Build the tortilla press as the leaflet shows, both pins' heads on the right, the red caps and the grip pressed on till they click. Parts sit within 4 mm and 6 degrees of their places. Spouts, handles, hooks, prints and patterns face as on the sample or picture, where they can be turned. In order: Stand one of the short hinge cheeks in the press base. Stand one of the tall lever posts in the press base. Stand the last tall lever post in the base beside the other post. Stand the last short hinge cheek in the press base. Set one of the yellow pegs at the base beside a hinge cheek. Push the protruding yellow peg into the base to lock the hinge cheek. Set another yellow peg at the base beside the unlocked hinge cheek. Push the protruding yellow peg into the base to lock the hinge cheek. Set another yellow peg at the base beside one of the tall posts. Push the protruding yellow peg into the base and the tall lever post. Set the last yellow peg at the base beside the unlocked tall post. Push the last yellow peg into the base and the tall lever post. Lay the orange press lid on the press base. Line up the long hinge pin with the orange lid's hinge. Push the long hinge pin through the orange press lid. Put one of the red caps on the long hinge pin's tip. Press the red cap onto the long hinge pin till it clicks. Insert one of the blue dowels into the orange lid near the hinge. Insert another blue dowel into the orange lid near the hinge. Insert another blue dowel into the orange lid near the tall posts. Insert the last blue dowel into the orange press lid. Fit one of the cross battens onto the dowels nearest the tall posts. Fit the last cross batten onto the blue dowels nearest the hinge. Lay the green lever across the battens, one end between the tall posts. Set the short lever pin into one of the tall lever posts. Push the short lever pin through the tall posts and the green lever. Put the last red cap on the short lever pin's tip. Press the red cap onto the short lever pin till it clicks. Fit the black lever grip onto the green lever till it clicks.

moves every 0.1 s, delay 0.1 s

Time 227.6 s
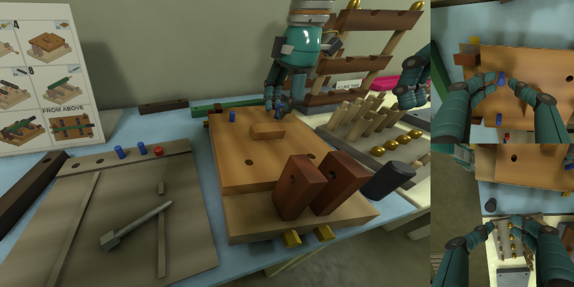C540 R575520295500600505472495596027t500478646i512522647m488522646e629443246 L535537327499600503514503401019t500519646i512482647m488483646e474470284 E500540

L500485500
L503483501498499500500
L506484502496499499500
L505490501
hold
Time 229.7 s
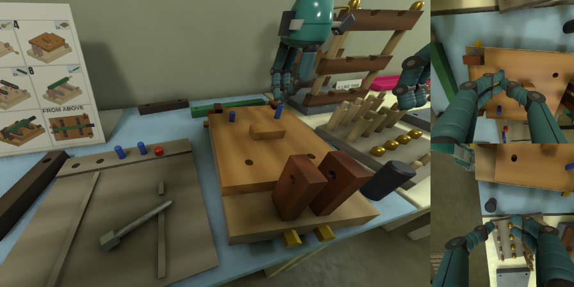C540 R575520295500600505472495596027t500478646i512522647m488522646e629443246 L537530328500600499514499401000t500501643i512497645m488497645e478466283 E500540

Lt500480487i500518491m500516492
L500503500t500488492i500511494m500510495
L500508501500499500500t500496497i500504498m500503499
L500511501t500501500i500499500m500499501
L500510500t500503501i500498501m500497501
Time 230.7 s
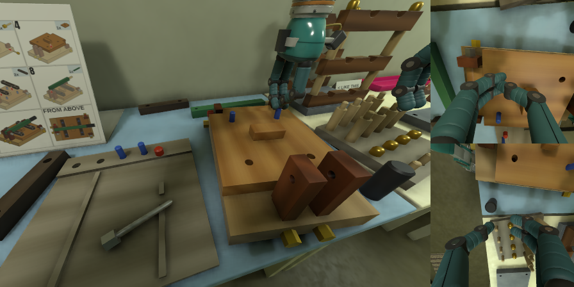C540 R575520295500600505472496596027t500478646i512522647m488522646e629443246 L537536328500600499515499401000t500492635i512503642m488501641e479470282 E500540

L499499502t500478480i500523483m500523484
L499486501t500482485i500517489m500517490
L498477500t500481484i500517489
L494476498t500508506i500495505m500494505
L487483497t500517511i500488508m500487508
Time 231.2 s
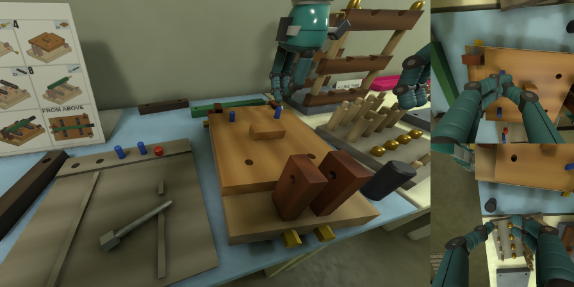C540 R575520295500600505472495596027t500478646i512522647m488522646e629443246 L535529328500600500515500401000t500488635i512507640m488506640e476466284 E500540

L485490498t500518510i500488507
hold
L498499500i500491504m500492504
hold
Lt500516508
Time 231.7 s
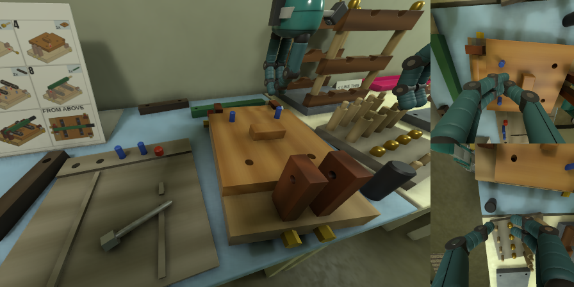C540 R575520295500600505472495596027t500478646i512522647m488522646e629443246 L532526327500600499515499401000t500491637i512503644m488502644e469464287 E500540

L500501500i500491504
Lt500516508m500491504
L502502500
L508509502t500517507i500490504
L514516504499501500500
L512518503i500490505
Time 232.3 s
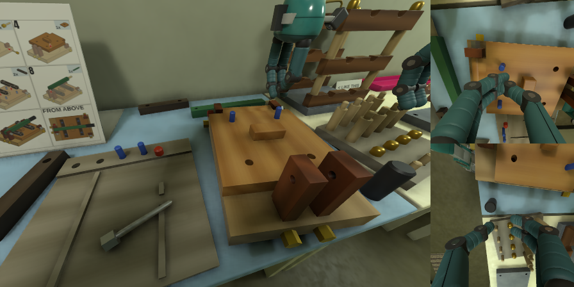C540 R575520295500600505472495596027t500478646i512522647m488522646e630443246 L535530328500600498515498401000t500492636i512504644m488504644e476466284 E500540

L507516502i500489505m500489505
L502513501t500516507
L500512500
L500511500t500516507i500487506m500487506
L500510500m500487506
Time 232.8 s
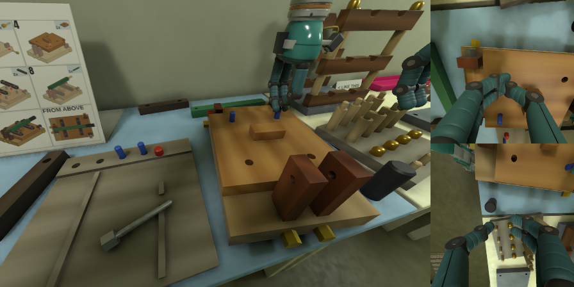C540 R575520295500600505472495596027t500478646i512522647m488522646e630443246 L537537329500600499514499401000t500494635i512507643m488506643e480470282 E500540

Li500487506m500487506
L500504501t500514508
L499492501t500509508i500491504m500491504
L497481500i500491503m500492503
L489478499t500512509i500488504m500489504
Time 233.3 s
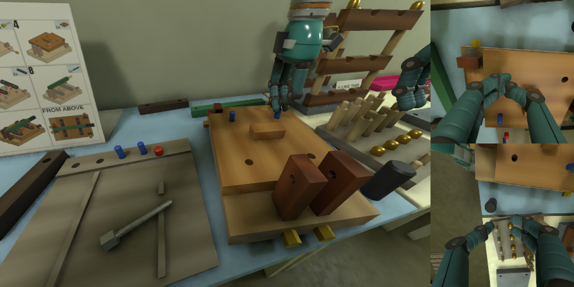C540 R575520295500600505472496596027t500478646i512522647m488522646e629443246 L536533329500600498514498401000t500493636i512506643m488505643e478468282 E500540

L483484497i500489504
L488493498
hold
hold
Li500491503
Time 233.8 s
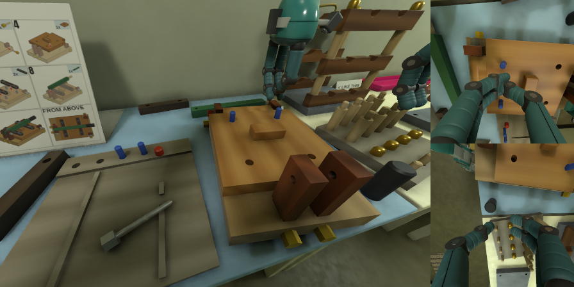C540 R575520295500600505472495596027t500478646i512522647m488522646e629443246 L532529328500600499514499401000t500492637i512505644m488504644e471465286 E500540

hold
L499500500i500491504
Li500490504m500491504
L505504500
L514510501t500514507i500490504
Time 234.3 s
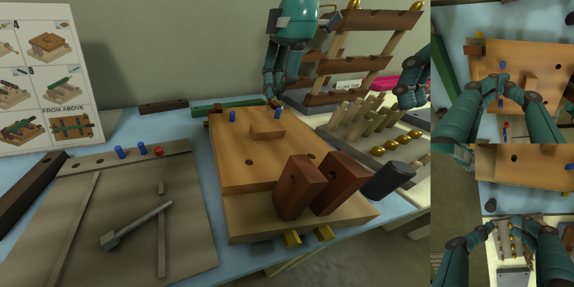C540 R575520295500600505472495596027t500478646i512522647m488522646e630443246 L532530328500600498514498401000t500492637i512504644m488504644e472466286 E500540

L515513501t500515507m500490504
L509514501501499500500i500490505m500490505
L502513501
L500512500t500515507
L500510501i500489505
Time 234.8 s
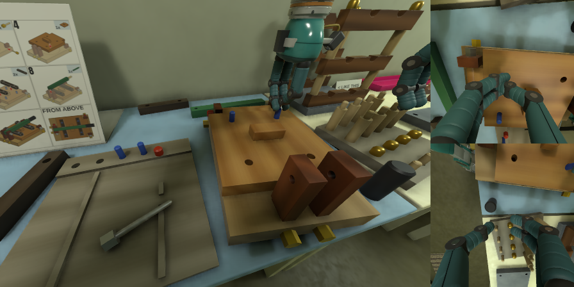C540 R575520295500600505472495596027t500478646i512522647m488522646e630443246 L536536328500600499515499401000t500493636i512506644m488505644e479470282 E500540

L500511501i500488506m500488506
Li500488505m500488505
L499508500t500513508m500489505
L499499500i500488505
L498487500m500489504
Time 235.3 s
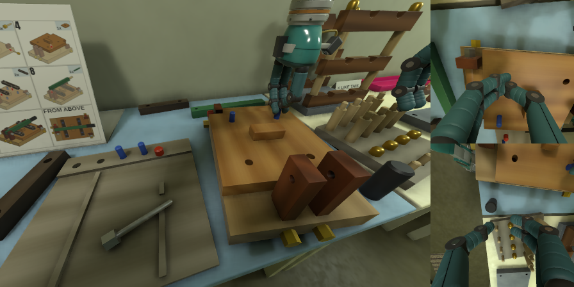C540 R575521295500600504472496596027t500478646i512522647m488522646e629443246 L536537328500600499515499401000t500494636i512506643m488506644e479470282 E500540

L493479499t500512509i500489504
L485479498
L485489497m500490504
L492496499m500491503
Li500491503
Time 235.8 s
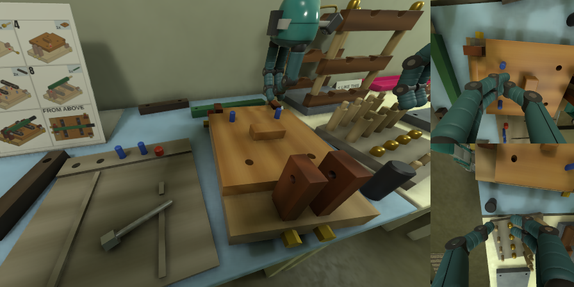C540 R575520295500600505472495596027t500478646i512522647m488522646e630443246 L531529328500600499515499401000t500492637i512504644m488504644e470465286 E500540

Lm500492503
Li500492503
Li500491503
Li500491504
Lm500492504
Lm500491504
Lt500515507i500491504
Lm500491504
hold
Li500490505
Lt500515507m500490505
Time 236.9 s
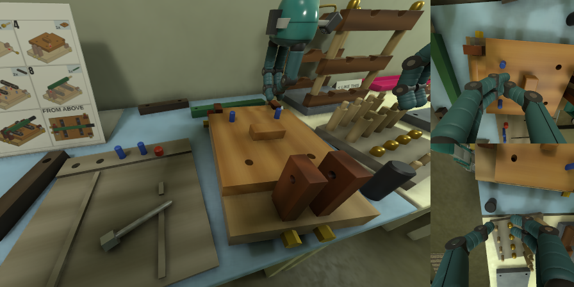C540 R575520295500600505472495596027t500478646i512522647m488522646e629443246 L531529328500600499515499401000t500493637i512505644m488505644e470465286 E500540

Li500489505
Lt500515506i500489505m500489505
hold
Li500488506m500488506
Lt500514506i500487506
hold
hold
Lt500514505
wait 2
Lt500512504i500486506
Lm500486506
Lt500513505m500485507
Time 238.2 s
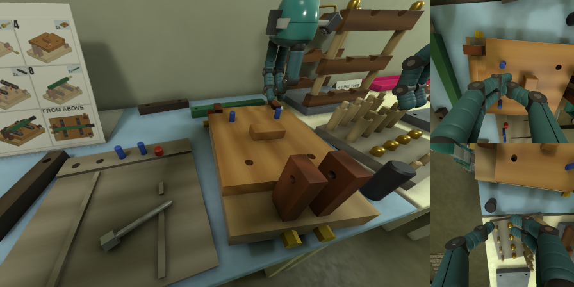C540 R575520295500600505472495596027t500478646i512522647m488522646e629443246 L531529328500600499515499401000t500497635i512508643m488508643e470465286 E500540

Lt500510504i500487506m500487506
hold
Lt500532510i500486506m500486506
Lt500572506i500487505m500487505
Lt500571506
hold
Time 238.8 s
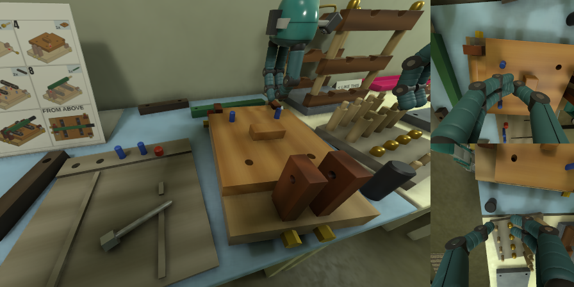C540 R575520295500600505472495596027t500478646i512522647m488522646e629443246 L531529328500600499515499401039t500555645i512499647m488499647e470465286 E500540

Lt500515499i500499499m500500499
Lt500474501i500518488m500518488
Lt500450496i500530477m500530477
Lt500450492i500527479m500527479
Lt500515499i500482510m500482510
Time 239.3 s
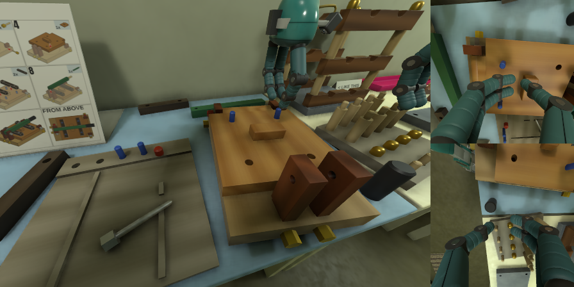C540 R575520295500600505472495596027t500478646i512522647m488522646e629443246 L531529328500600499515499401000t500524642i512521631m488521631e470465286 E500540

Lt500521501
Lt500512501m500476515
Lt500501499i500489505
Lt500513500m500497501
Lt500518501
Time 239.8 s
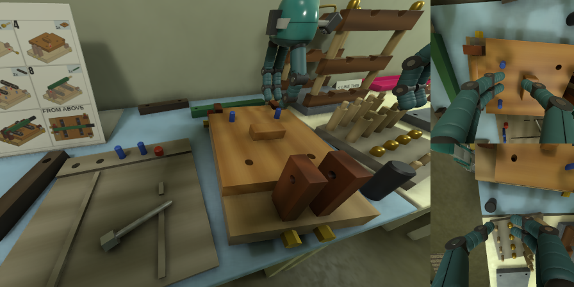C540 R575520295500600505472495596027t500478646i512522647m488522646e629443246 L531529328500600499515499401031t500544644i512496647m488496648e470465286 E500540

Lt500513501
Lt500501500
Lt500493500
Lt500490500i500500499m500500499
Lt500491500
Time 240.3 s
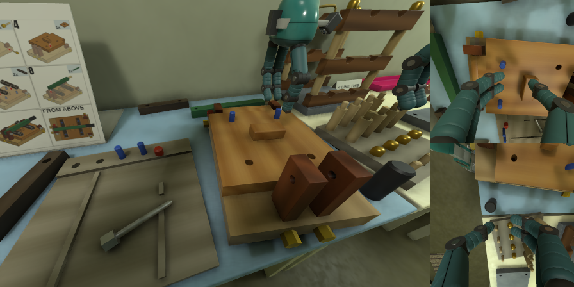C540 R575520295500600505472495596027t500478646i512522647m488522646e629443246 L531529328500600499515499401036t500549645i512496647m488496647e470465286 E500540

Lt500493500
Lt500494500
Lt500494500
Lt500495500
Lt500495500
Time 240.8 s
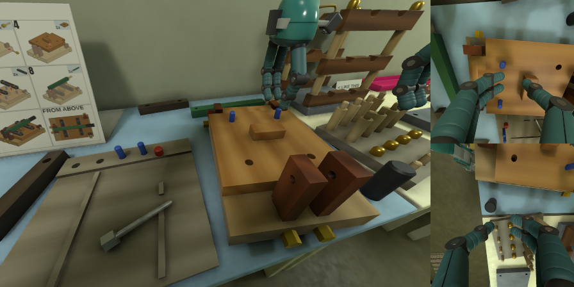C540 R575520295500600505472495596027t500478646i512522647m488522646e629443246 L531529328500600499515499401028t500541645i512496646m488496646e470465286 E500540

Lt500495500
Lt500495500
Lt500495500
Lt500495500
Lt500495500
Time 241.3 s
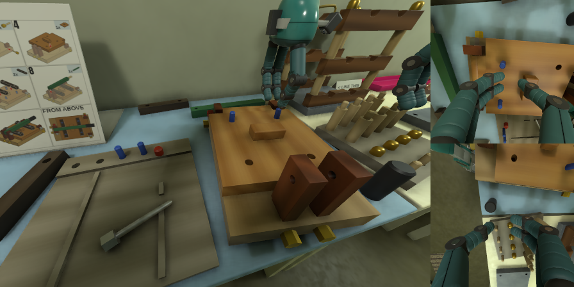C540 R575520295500600505472495596027t500478646i512522647m488522646e629443246 L531529328500600499515499401021t500534645i512496646m488496646e470465286 E500540

Lt500495500
Lt500495500
Lt500495500
Lt500495500
Lt500495500
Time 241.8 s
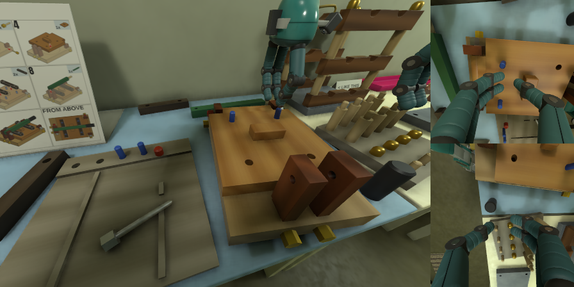C540 R575520295500600505472495596027t500478646i512522647m488522646e629443246 L531529328500600499515499401013t500526645i512496646m488496646e470465286 E500540

Lt500495500
Lt500495500
Lt500495500
Lt500495500
Lt500495500
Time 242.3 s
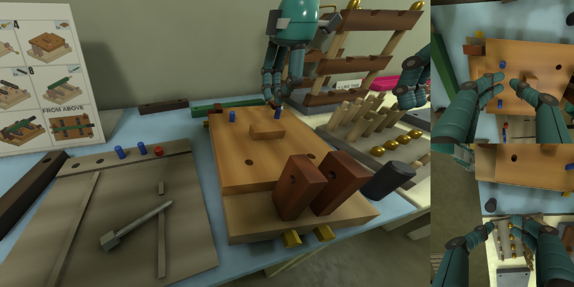C540 R575520295500600505472495596027t500478646i512522647m488522646e629443246 L531529328500600499515499401007t500520645i512496646m488496646e470465286 E500540

Lt500495500
Lt500495500
L498499499t500500501i500489500m500488500
L490495497t500507500i500483500m500483500
L478493495
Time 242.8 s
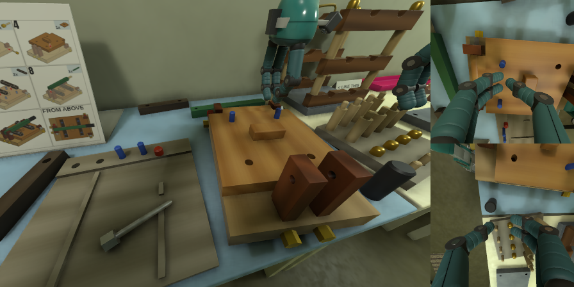C540 R575520295500600505472495596027t500478646i512522647m488522646e629443246 L530528327500600499515499401011t500516646i512489646m488488646e467465287 E500540

L460496491
L447501487499499500500
L441503486
L440504485499498501500
L440505485
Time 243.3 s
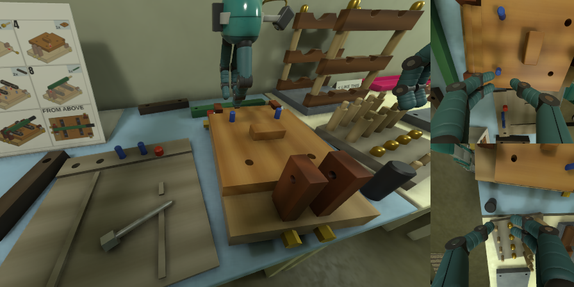C540 R575520295500600505472495596027t500478646i512522647m488522646e630443246 L499528320500600500517500402026t500522645i512479646m488479647e435464291 E500540

L440505485499498500500
L439504485
L440504485500498500500
L441504486
L441505486499498501500
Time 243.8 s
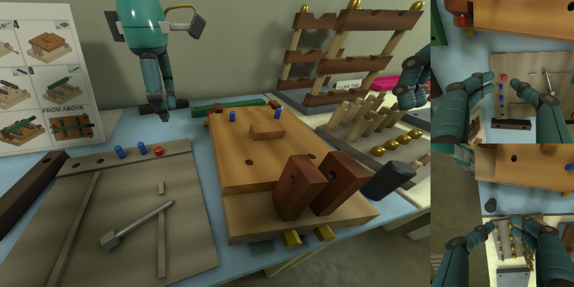C540 R575520295500600505472495596027t500478646i512522647m488522646e630443246 L470531313500600501520500402026t500522645i512479646m488479647e402463282 E500540

L442509486
L448515487499499500500
L466522492
L484524496
L495515499
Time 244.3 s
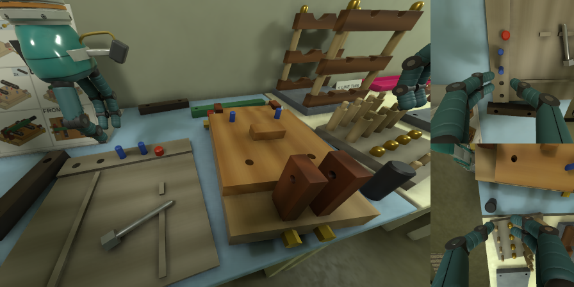C540 R575520295500600505472495596027t500478646i512522647m488522646e630443246 L447540307500600499521499402026t500522645i512479647m488479647e386465270 E500540

L499505501
hold
hold
L500507499
L501514499501499500500
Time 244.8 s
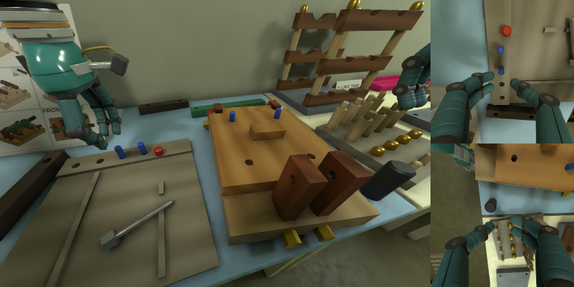C540 R575520295500600505472495596027t500478646i512522647m488522646e629443246 L447543307500600499522500402026t500522645i512479647m488479647e385466269 E500540

L501516500
L500514500
L500513500
L500511500
L500507500
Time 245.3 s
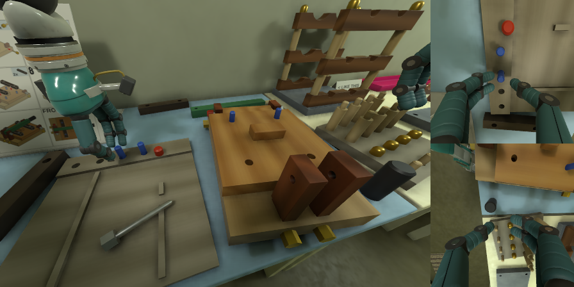C540 R575520295500600505472495596027t500478646i512522647m488522646e629443246 L447550307500600500522500403026t500522645i512479647m488479647e386470270 E500540

hold
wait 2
Lt500495500i500505500m500505500
hold
Lm500505500
Lt500495500i500505500m500505500
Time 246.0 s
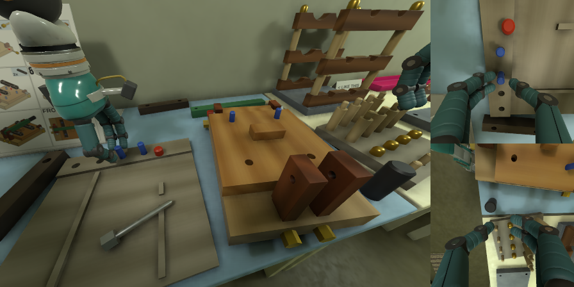C540 R575520295500600505472495596027t500478646i512522647m488522646e629443246 L447550307500600500522500403018t500518645i512483647m488483647e386471270 E500540

Lt500495500i500505500m500505500
Li500505500m500505500
Lt500495500i500505500m500505500
Lt500495500i500505500m500505500
Lt500501500i500500499m500505500
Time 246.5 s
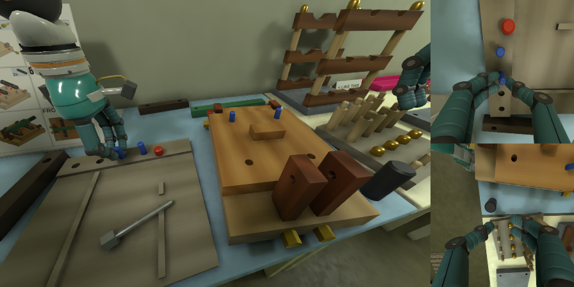C540 R575520295500600505472495596027t500478646i512522647m488522646e629443246 L447550307500600500522500403007t500512646i512488647m488489647e386471270 E500540

Lt500501500i500500499m500505500
Lt500496498i500504498m500502499
Lt500489496i500508498m500505497
Lt500484494i500513496m500508496
Lt500485494i500515495m500508496
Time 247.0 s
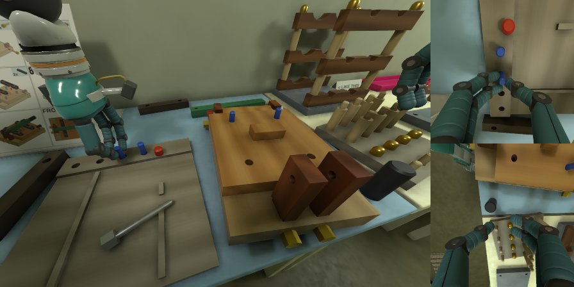C540 R575520295500600505472495596027t500478646i512522647m488522646e629443246 L447550307500600500522500403001t500510645i512487647m488496645e386471270 E500540

Lt500488494i500517493
Lt500489495i500519493
Li500519492
Lm500504498
hold
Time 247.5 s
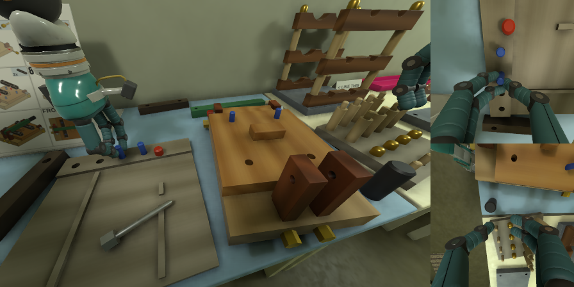C540 R575520295500600505472495596027t500478646i512522647m488522646e629443246 L447550307500600500522500403000t500508645i512487648m488499644e386471270 E500540

L500496500
L500489500
L502479496
L505469490500501500500
L517467484501501500500
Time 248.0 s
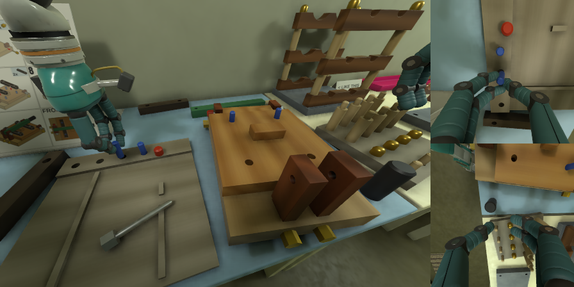C540 R575520295500600505472495596027t500478646i512522647m488522646e629443246 L447544306500600500522501402000t500508645i512487648m488499643e385466269 E500540

L534475478501501500500
L547482478502502499500e524495521
L553485481502502499500e533497526
L555487485503502499500e540499527
L556488488503503498500
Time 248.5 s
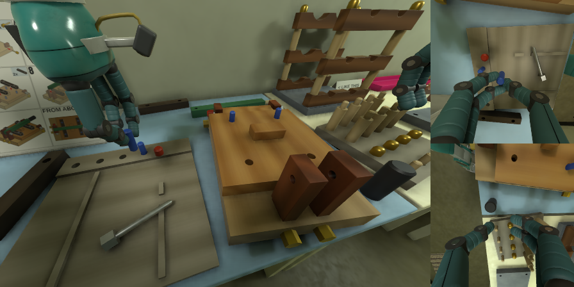C540 R575520295500600505472495596027t500478646i512522647m488522646e629443246 L470532296501600504519504402000t500508645i512487648m488499643e399464280 E500540

L556489491503503498500
L557491493502502499500
L557493495502502499500
L557497497503502499500
L547505498
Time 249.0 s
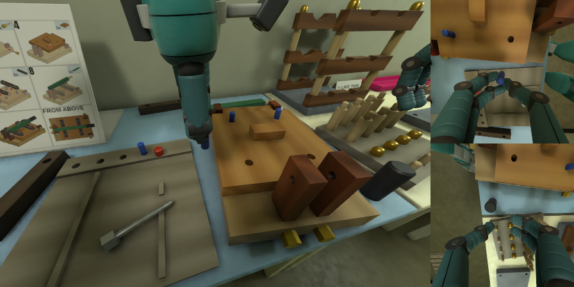C540 R575520295500600505472495596027t500478646i512522647m488522646e629443246 L504527292504599510515509401000t500508645i512487648m488499643e428464290 E500540

L529516499
L513517500
L504509500t500490495i500519491
L500502500
hold
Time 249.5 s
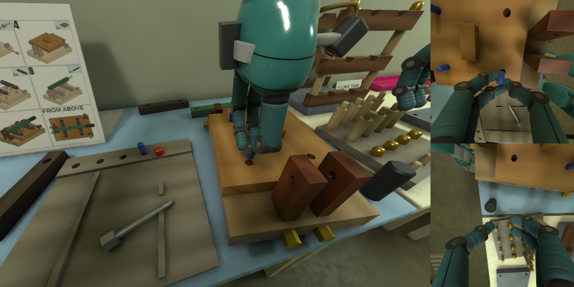C540 R575520295500600505472495596027t500478646i512522647m488522646e629443246 L513532291504599510514510402000t500508645i512488647m488499643e437468291 E500540

hold
L500504501498501500500t500485492i500522489m500507496
L500507502497501500500t500483492i500523489m500508496
L500508501498501501500
L500506500t500484492i500523488
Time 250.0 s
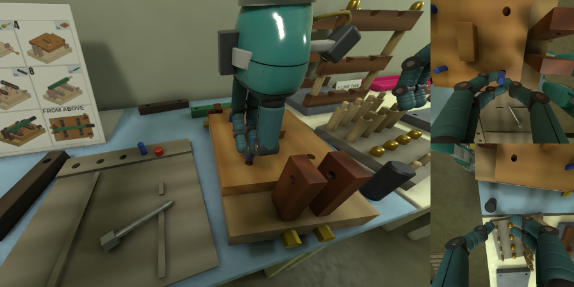C540 R575520295500600505472495596027t500478646i512522647m488522646e629443246 L512535292504600507513507401000t500508645i512488647m488501643e437469291 E500540

L500505500
L500505500
hold
hold
hold
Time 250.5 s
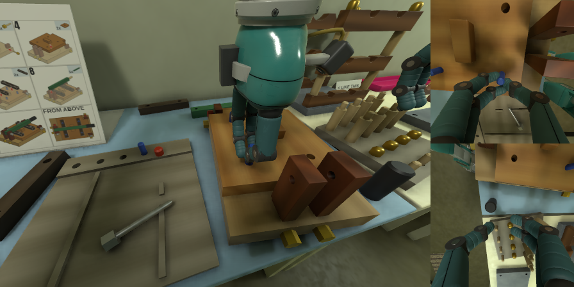C540 R575520295500600505472495596027t500478646i512522647m488522646e629443246 L513536292503600508513507401000t500508645i512488647m488501643e437470291 E500540

Lt500488495i500518492m500505498
Lt500496498i500506498m500502499
Lt500501500i500499500m500499500
Lt500502500i500498500m500498500
Lt500503500i500497500m500497500
Lt500504500i500497500m500496500
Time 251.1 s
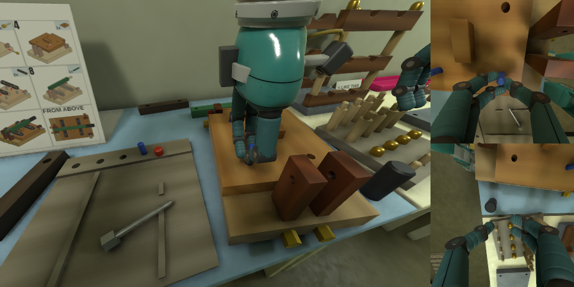C540 R575520295500600505472496596027t500478646i512522647m488522646e629443246 L512537292503600507513507401001t500510645i512485647m488500643e437471291 E500540

Lt500512500i500490499m500484502
Li500493499m500483503
Lt500507500i500496499m500485502
Lm500491502
Li500501500
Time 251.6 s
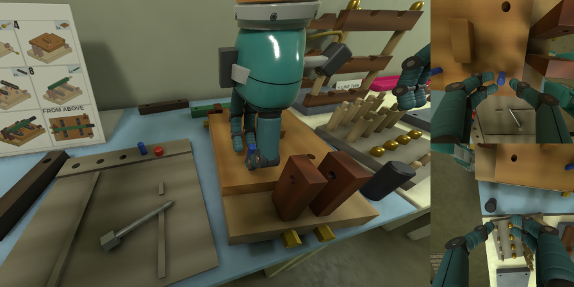C540 R575520295500600505472495596027t500478646i512522647m488522646e629443246 L512537292503600508513507401025t500522645i512478646m488482646e437470291 E500540

hold
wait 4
L500499500
L500491500
L500483501499500500500
L500483505498500500500
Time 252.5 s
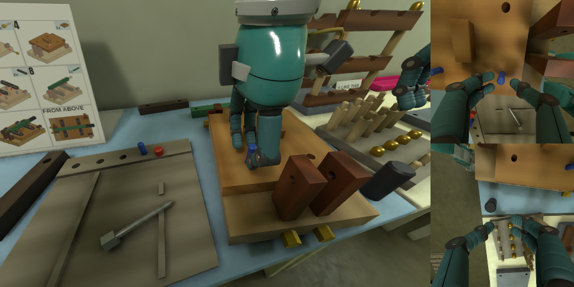C540 R575520295500600505472495596027t500478646i512522647m488522646e629443246 L512533292503600507513507401026t500522645i512479646m488480647e437468291 E500540

L501487510497499501500
L502494515496499503500
L503500517495500503500
L502505512496500502500
L501507505
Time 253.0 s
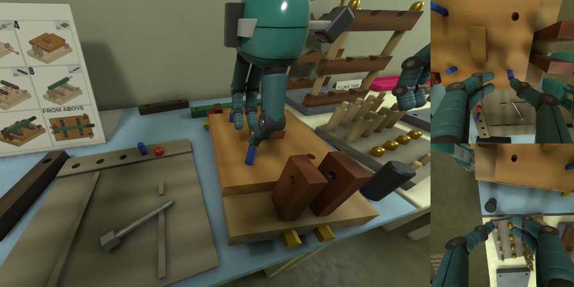C540 R575520295500600505472495596027t500478646i512522647m488522646e629443246 L513530298500600500514500401026t500522645i512479646m488480647e440467291 E500540

L500509500
L500509499t500501501
L500512500
L500514500t500504502
L499514500t500505502
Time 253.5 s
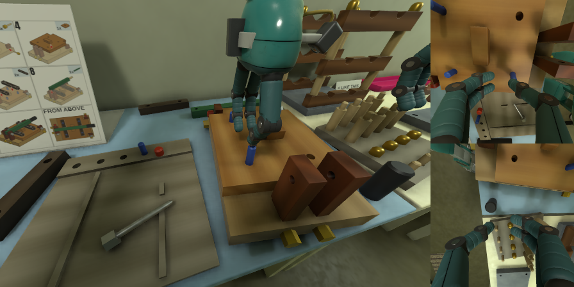C540 R575520295500600505472495596027t500478646i512522647m488522646e629443246 L513533299500600499514499401022t500518644i512479646m488480647e440469291 E500540

L499512500t500506503
L500510500t500507503
L500509500
Lt500508503
Lt500508504
Lt500509504
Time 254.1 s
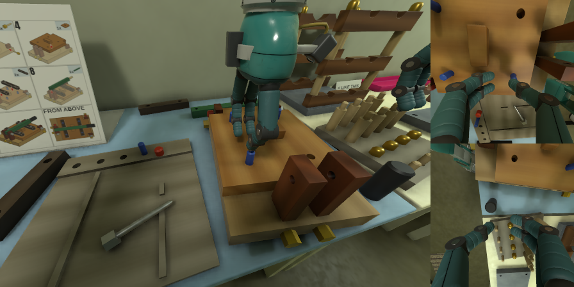C540 R575521295500600505472496596027t500478646i512522647m488522646e629443246 L513534299500600499513499401023t500519644i512479646m488480647e440470291 E500540

L500510499
L500511498t500510504
L500512498
L500510498t500511504
L500501499t500512504
L497492501
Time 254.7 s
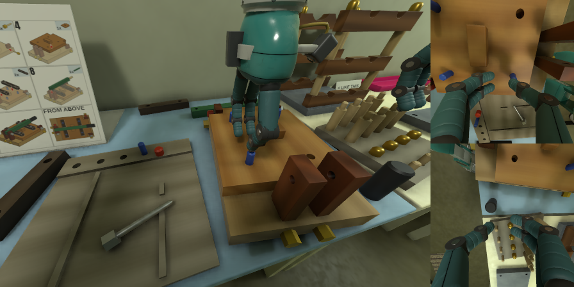C540 R575521295500600505472496596027t500478646i512522647m488522646e630443246 L513534298500600498514498401024t500520645i512479646m488480647e440469292 E500540

L487485503501498500500t500510503
L474482506501495500500t500499500
L460491508501490500500t500493498
L451500511500485500500t500492497
L447504512499481500500
